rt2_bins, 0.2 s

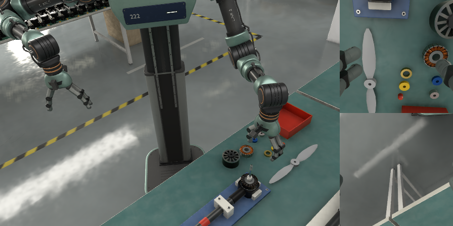R 322 -352 294, 0 0 -100, 0 100 0, 126, tips 0 -75 146, 12 74 147, -12 74 147. L 478 335 135, 0 0 -100, -83 -56 0, 89, tips 0 57 145, 12 -49 146, -12 -50 147. Base. Camera 1121 46 868, -77 -3 -64, 4 99 -10

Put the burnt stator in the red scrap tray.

0 128 128 128 128 128 128 0 128 128 128 128 128 128 128 128 128 152 110 144 128 128 128 100 128 124 128 128 127 128 128 128 128 128 128 128
